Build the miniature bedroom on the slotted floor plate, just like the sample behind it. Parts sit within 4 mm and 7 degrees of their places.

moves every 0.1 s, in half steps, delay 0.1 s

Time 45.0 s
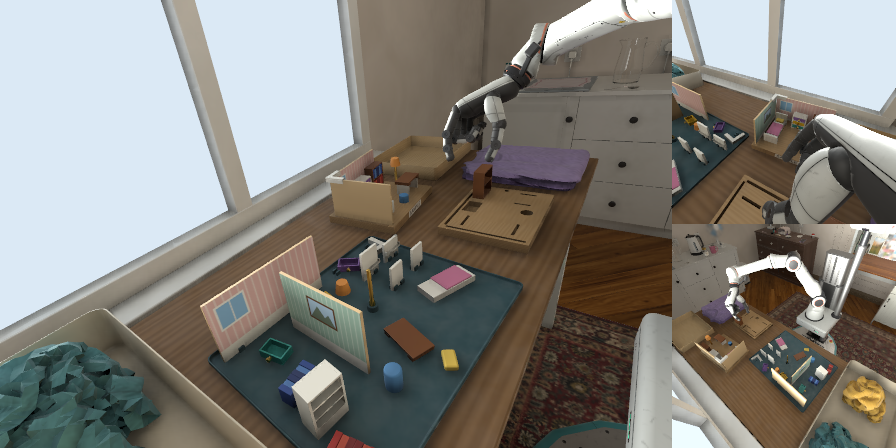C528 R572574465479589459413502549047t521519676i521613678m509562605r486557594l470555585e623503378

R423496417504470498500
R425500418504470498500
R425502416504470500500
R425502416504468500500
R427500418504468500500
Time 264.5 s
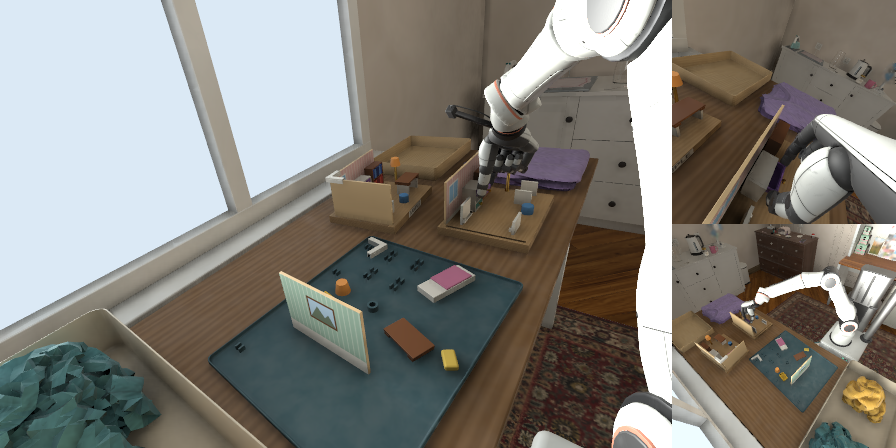C528 R584596464484598514560498580028t522534677i522601678m509564589r485561580l469560573e566500330

R494500502
hold
hold
hold
Rt500504499i500495499
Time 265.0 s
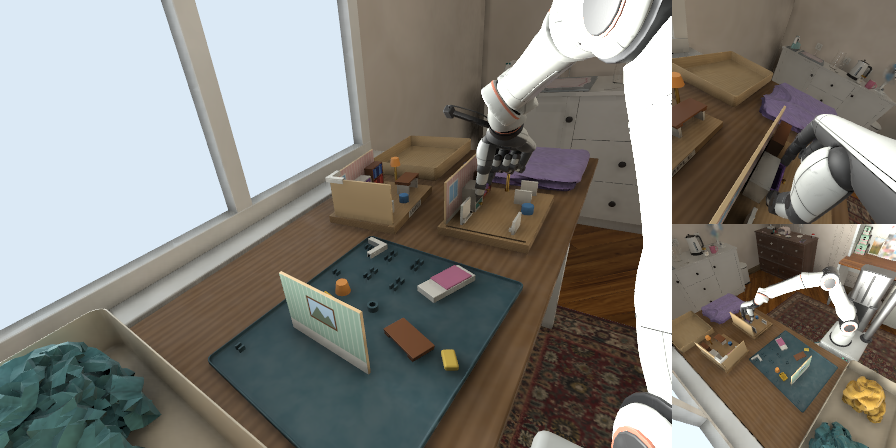C528 R584596465485598514560498580028t522534677i522601678m509564589r485561580l469560573e566500330

Rt500499500i500499500
Ri500501500
Rt500499500i500502500
Rt500498500i500503500
Rt500497500i500503500
Rt500495500i500503500m500498506r500499502l501498503
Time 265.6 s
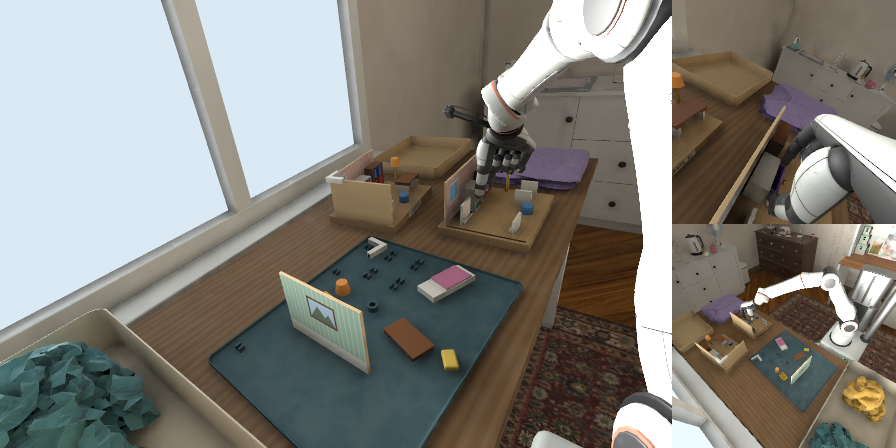C528 R584596465485598514560498580032t522531677i521604678m509564589r485561580l469560573e566500330

Rm500497510r500497509l500498504
Rm500498511r500499507l501497508
Rm500500508r500499504l500499505
Rm500501506r500500503l500500504
Rr500500503l501500502
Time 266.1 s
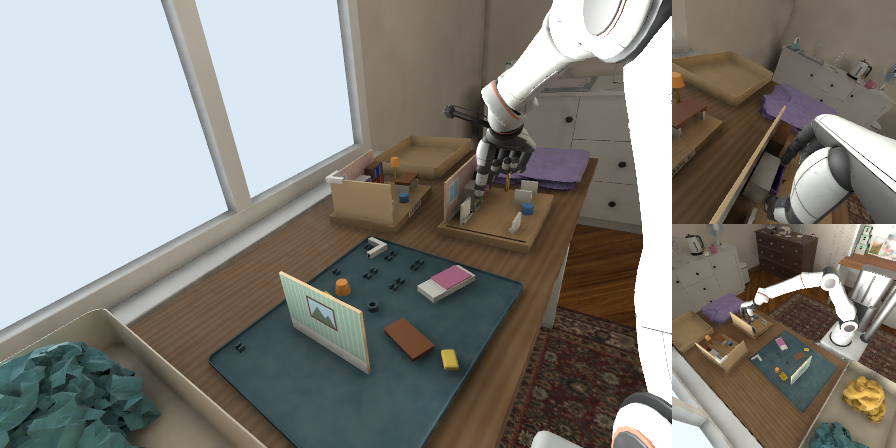C528 R584596465485598514560498580036t522527677i521607678m509562602r486558588l469556580e566500330

R504500494r500500503l501500502
R512500486r500500503l501500502
R519502477502500502500l500500502
R515502466502502504500r500499502
R503504460r500499502l501499501
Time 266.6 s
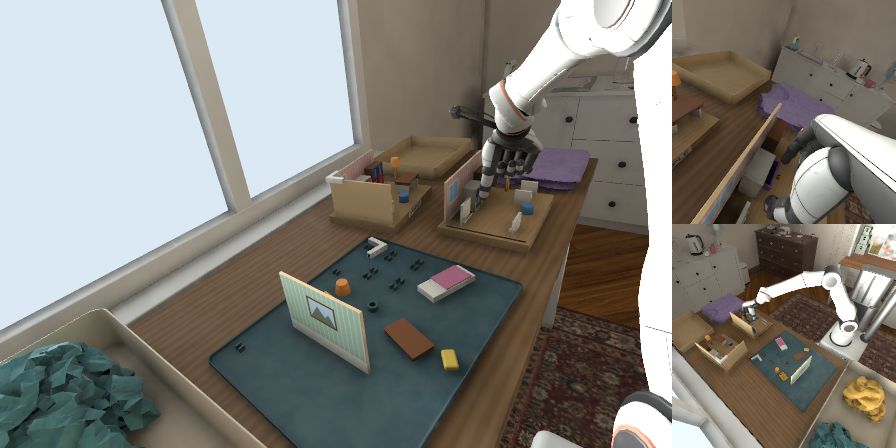C528 R586596462484598515560498580037t522527677i521607678m509562605r486558592l469556584e566499328

R485506462500502504500
R477508469
R479506479500500502500
R484504489500500502500
R490502498
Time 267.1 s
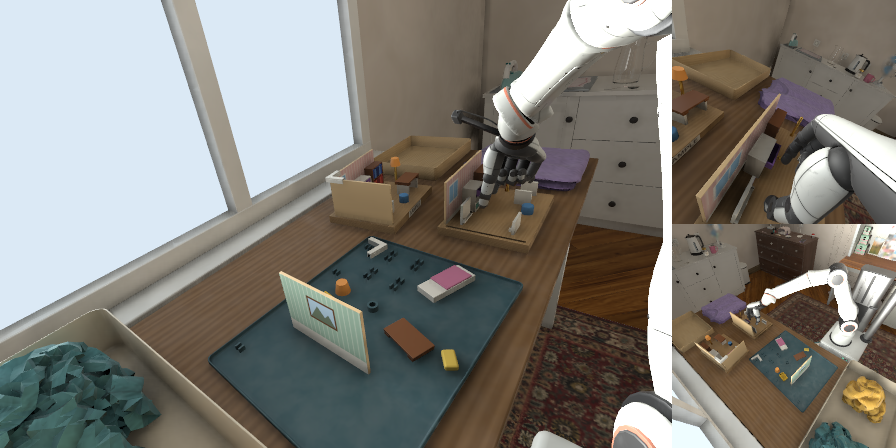C528 R583597454481597516561499579037t522527677i521607678m509562605r486557594l470555585e565495322

R492502502
R492502504
R492500504
R492500504
R492500504
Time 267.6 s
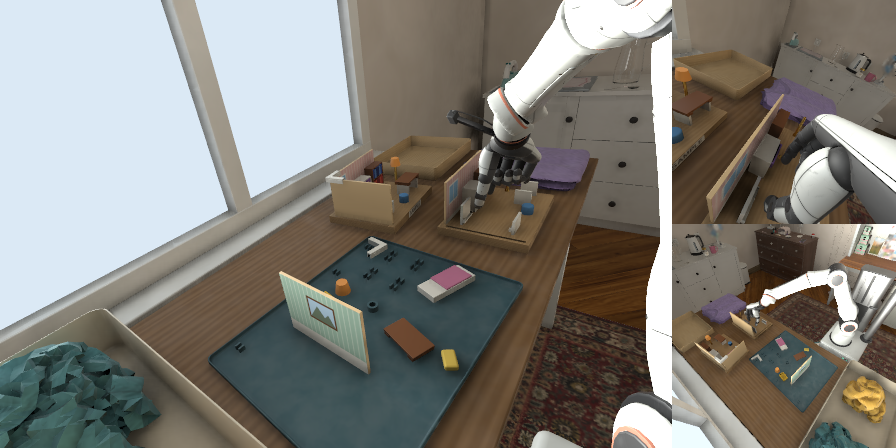C528 R580597455481597515561500579037t522527677i521607678m509562605r486557594l470555585e565495322

R492500504
R494500504
R496502502
R496502500
hold
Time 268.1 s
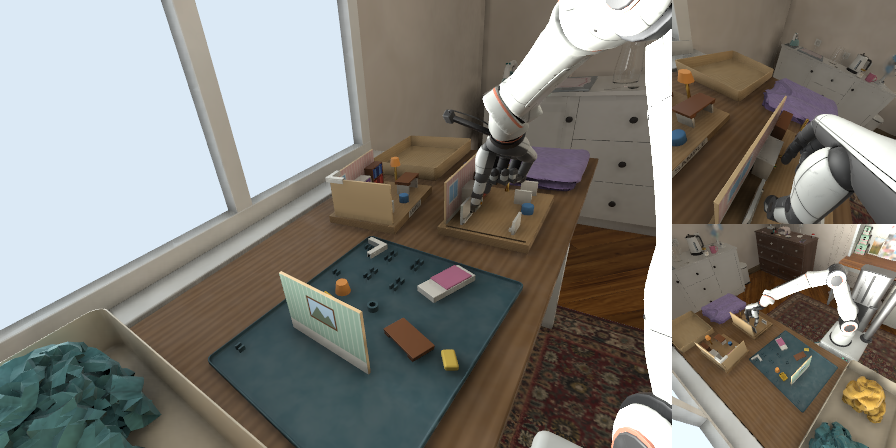C528 R579597456481597515561500579037t522527677i521607678m509562605r486557594l470555585e564496323

R502498496
R508496490
R512494486
R514492486
R510492490
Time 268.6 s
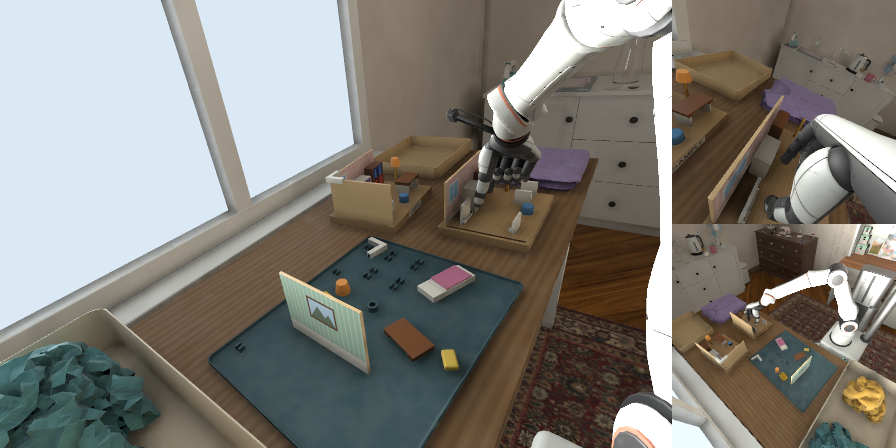C528 R581596455481597515561500579037t522527677i521607678m509562605r486557594l470555585e565495322

hold
hold
R500502498
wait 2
R500488498
R500480498
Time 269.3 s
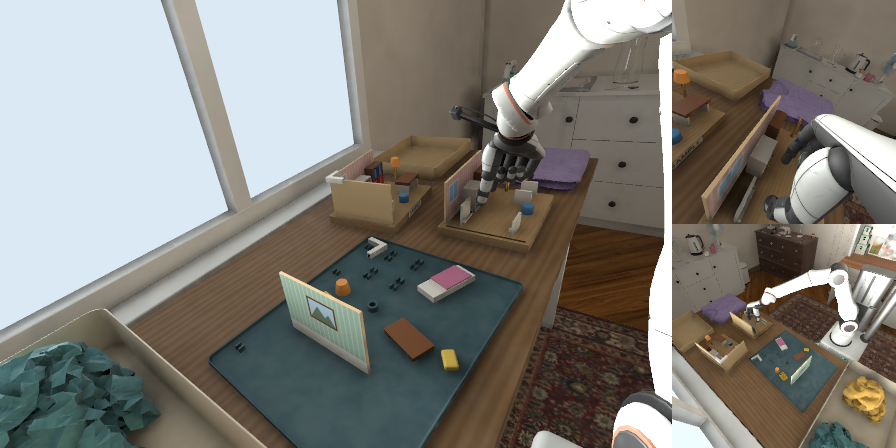C528 R582595454481597515561500579037t522527677i521607678m509562605r486557594l470555585e565495321

R500484498
hold
R498500500
hold
hold
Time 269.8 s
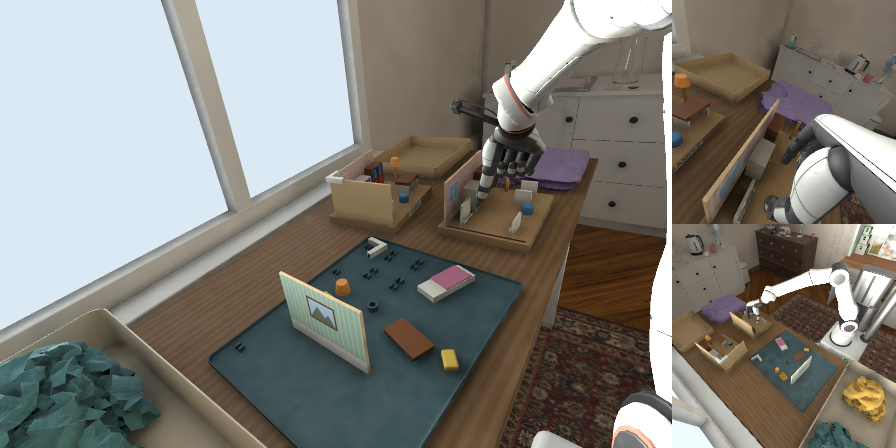C528 R582592454481597515561500579037t522527677i521607678m509562605r486557594l470555585e565494320

hold
B499498500
B495492500
B490482500
B484472500
B480464500
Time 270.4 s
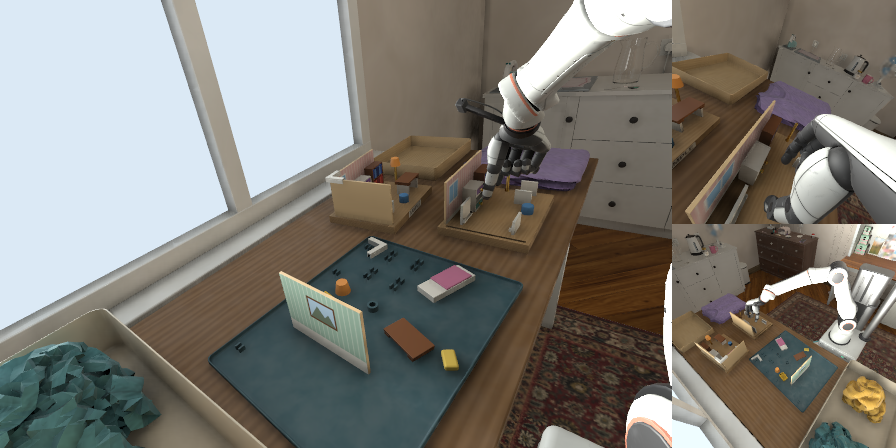C528 R587592456481597516561499579037t522527677i521607678m509562605r486557594l470555585e569494321

B476457500
B473452499
B470447499
B468443500
B468442500
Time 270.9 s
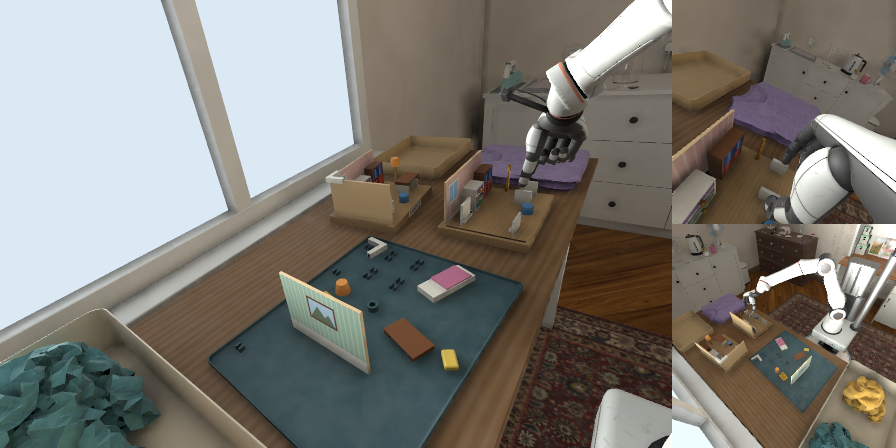C528 R615592468481597516561499579037t522527677i521607678m509562605r486557594l470555585e594494332

B468444500
B469445500
Ri500499500 B471448500
R498498498 B473452499
B477459499
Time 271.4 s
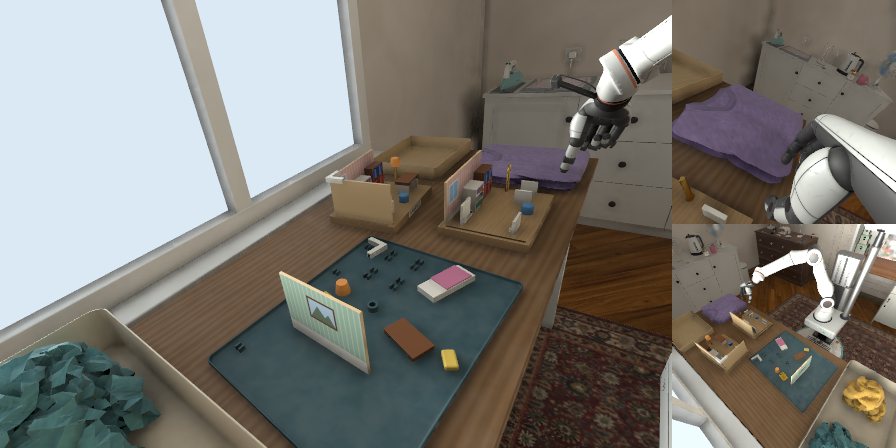C528 R647592481481597516561500579036t522527677i521606678m509562605r486557594l470555585e627494346

B481466500
B486475500
B491484500
hold
hold
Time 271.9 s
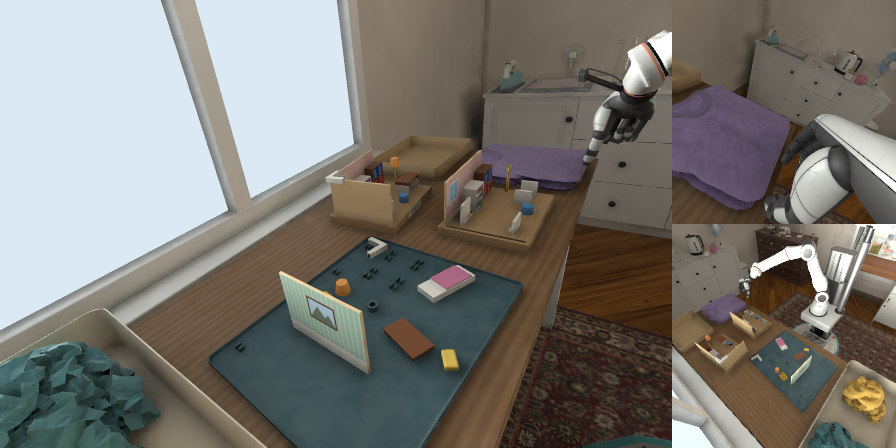C528 R663592488480597515561500579036t522527677i521606678m509562605r486557594l470555585e645494353

hold
hold
hold
R482500485500496500500t500499500i500501500
R461500469500494498500
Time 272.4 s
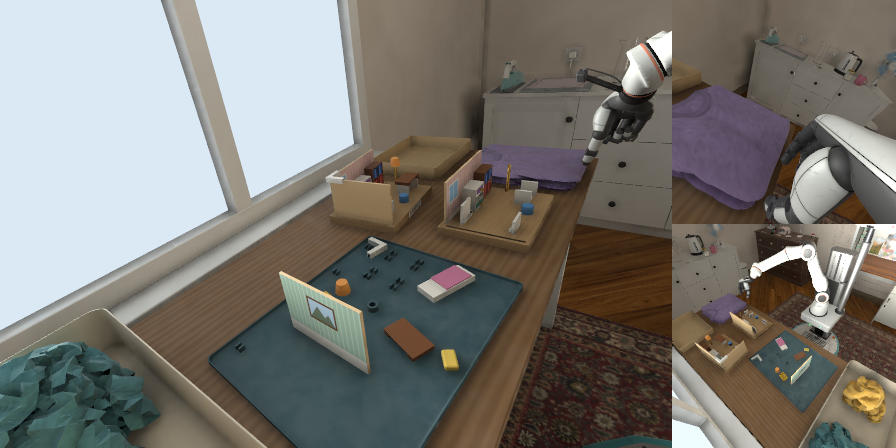C528 R662592487481597515561500579036t522527677i521606678m509562605r486557594l470555585e645494353

R439500454498490498500
R424502446498484498500
R416502439498480496500
R412502435496478496500
R410502435496478498500
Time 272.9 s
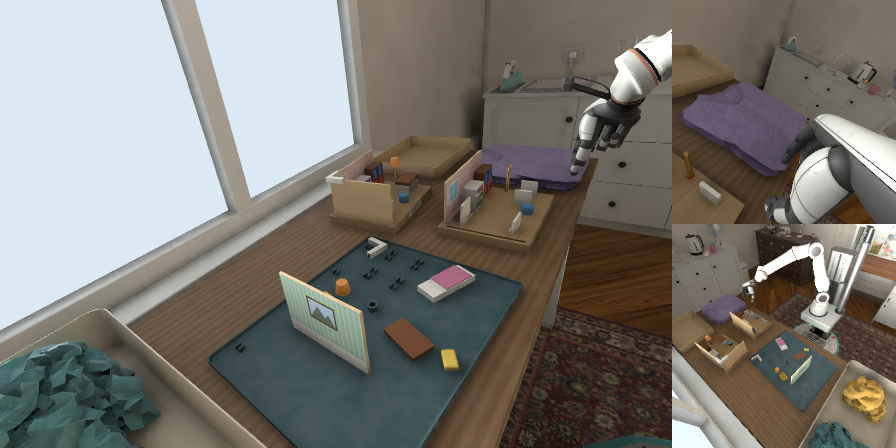C528 R643592473482598512550498587037t522526677i521607678m509562605r486557594l470555585e640489342

R410502435496476498500
R408502433496474496500
R408502433496472496500
R408502433496472496500
R410502435496472496500
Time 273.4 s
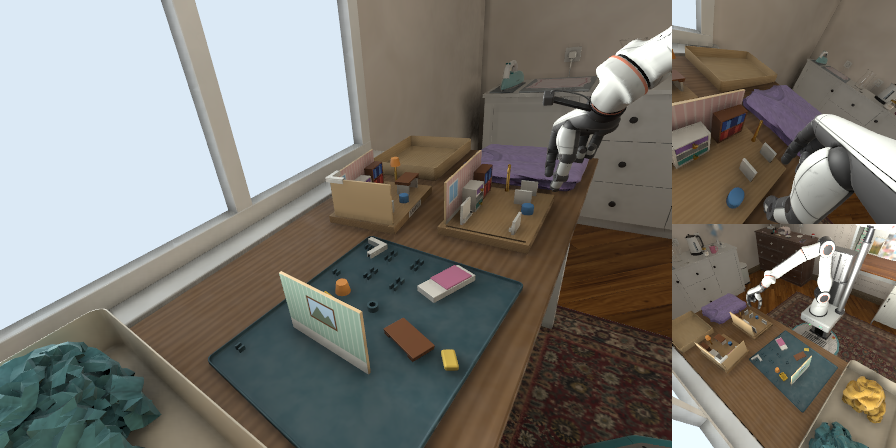C528 R619592455485599506529498596037t522526677i521607678m509562605r486557594l470555585e638486327

R408504435496470496500
R410504435496470496500
R410502435496472496500
R408502435496470496500
R406504433496470498500
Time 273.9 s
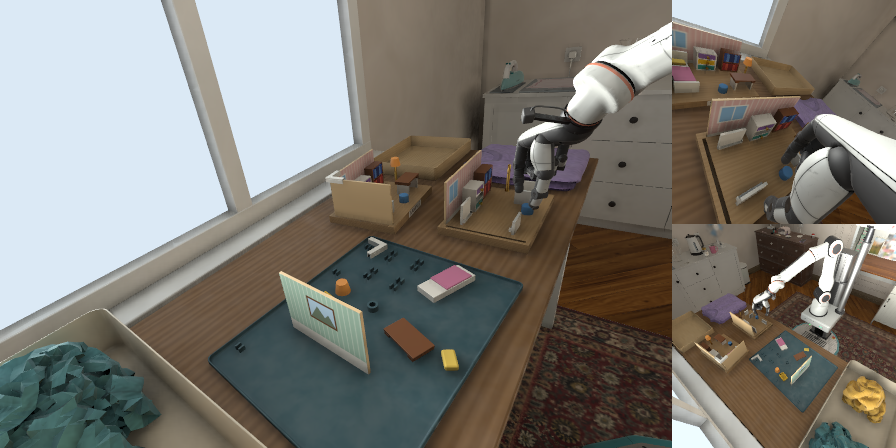C528 R595592437491600502502498600037t522526677i521607678m509562605r486557594l470555585e638485317

R408504433498472498500
R408504433498472496500
R408504433498472496500
R408508433498472498500
R412514435498474498500
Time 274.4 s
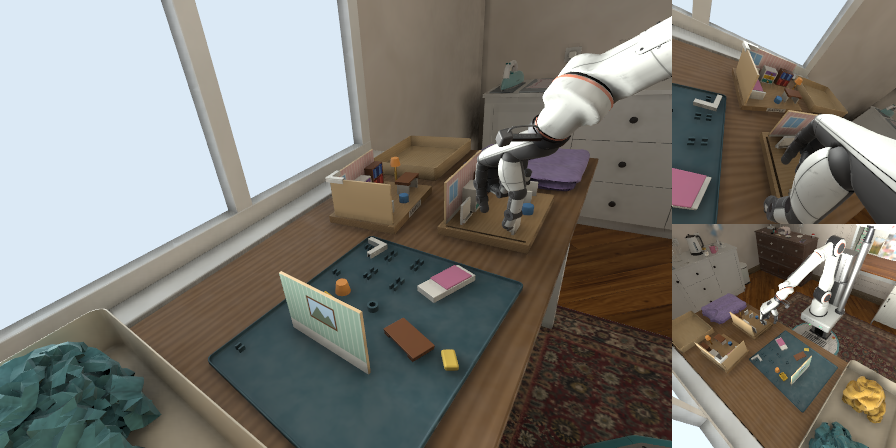C528 R571592419496600500476499597037t522526677i521607678m509562605r486557594l470555585e641485312

R412524435498476498500
R412532435498478498500
R418534439500482498500
R426534446500484500500
R443530458498488500500
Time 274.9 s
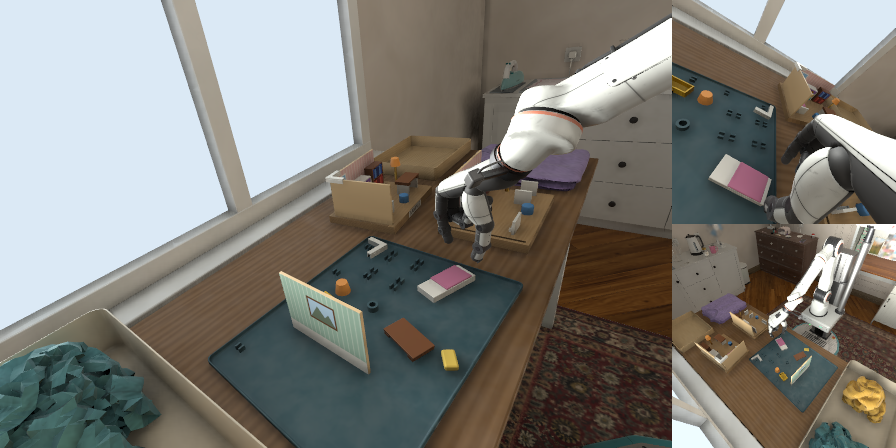C528 R548599401500600501457499590037t522526677i521607678m509562605r486557594l470555585e637485316

R459524471498492500500
R477514483498494502500
hold
hold
R502502500
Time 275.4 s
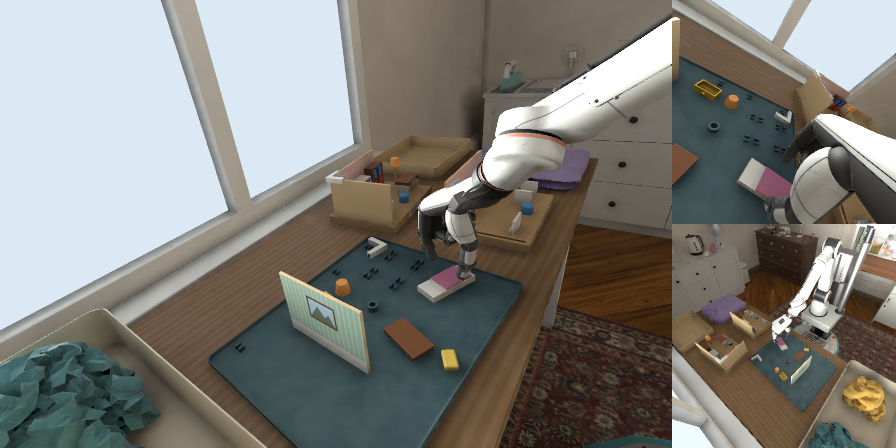C528 R541602396501600500451500587037t522526677i521607678m509562605r486557594l470555585e633485319

hold
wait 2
R502502502
hold
R502502500
hold
